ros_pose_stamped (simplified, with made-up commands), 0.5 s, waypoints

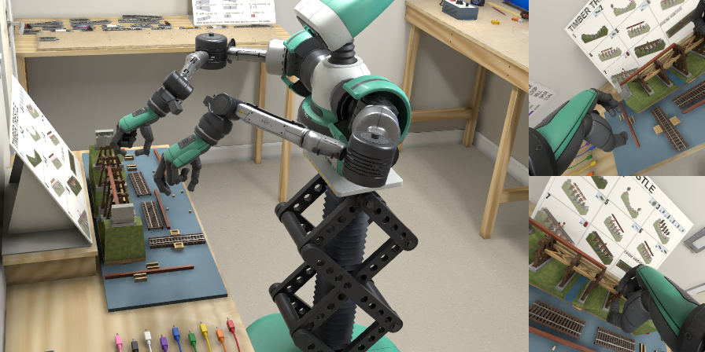R 581 -42 155, 13 4 -99, 99 -3 12, 10, tips 18 29 106, 18 64 108, 7 44 74, -10 40 66, -21 39 59. L 505 231 202, 0 -1 -100, -100 0 0, 38, tips 15 -20 124, 24 -73 125, 6 -73 125, -10 -40 66, -21 -39 59. Base. Camera 777 1657 981, -28 -84 -46, -96 29 6
right_pose: {position: {x: 0.5805, y: -0.0418, z: 0.1546}, orientation: {x: 0.714, y: 0.697, z: 0.060, w: 0.029}}
right_gripper: {position: 0.0096}
right_thumb: {thumb_x: 0.0175, thumb_y: 0.0294, thumb_z: 0.1064}
right_index: {index_x: 0.0177, index_y: 0.0644, index_z: 0.1078}
right_middle: {middle_x: 0.0066, middle_y: 0.0437, middle_z: 0.0737}
right_ring: {ring_x: -0.0098, ring_y: 0.0399, ring_z: 0.0660}
right_little: {little_x: -0.0209, little_y: 0.0394, little_z: 0.0594}
left_pose: {position: {x: 0.5049, y: 0.2313, z: 0.2020}, orientation: {x: 0.707, y: -0.707, z: 0.002, w: 0.003}}
left_gripper: {position: 0.0382}
left_thumb: {thumb_x: 0.0147, thumb_y: -0.0202, thumb_z: 0.1240}
left_index: {index_x: 0.0239, index_y: -0.0734, index_z: 0.1251}
left_middle: {middle_x: 0.0062, middle_y: -0.0734, middle_z: 0.1249}
left_ring: {ring_x: -0.0097, ring_y: -0.0400, ring_z: 0.0661}
left_little: {little_x: -0.0214, little_y: -0.0388, little_z: 0.0594}
base: {forward: 0.0000, left: 0.0000, turn_left: 0.000}

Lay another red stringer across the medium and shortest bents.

right_pose: {position: {x: 0.4797, y: -0.1987, z: 0.1089}, orientation: {x: 0.718, y: 0.694, z: 0.054, w: 0.022}}
right_gripper: {position: 0.0099}
right_thumb: {thumb_x: 0.0176, thumb_y: 0.0292, thumb_z: 0.1064}
right_index: {index_x: 0.0173, index_y: 0.0641, index_z: 0.1077}
right_middle: {middle_x: 0.0066, middle_y: 0.0437, middle_z: 0.0738}
right_ring: {ring_x: -0.0099, ring_y: 0.0398, ring_z: 0.0659}
right_little: {little_x: -0.0206, little_y: 0.0394, little_z: 0.0595}
left_pose: {position: {x: 0.5049, y: 0.2315, z: 0.2023}, orientation: {x: 0.707, y: -0.707, z: 0.002, w: 0.002}}
left_gripper: {position: 0.0384}
left_thumb: {thumb_x: 0.0148, thumb_y: -0.0206, thumb_z: 0.1240}
left_index: {index_x: 0.0239, index_y: -0.0735, index_z: 0.1251}
left_ring: {ring_x: -0.0098, ring_y: -0.0399, ring_z: 0.0661}
left_little: {little_x: -0.0207, little_y: -0.0391, little_z: 0.0599}
base: {forward: 0.0000, left: -0.0001, turn_left: 0.000}
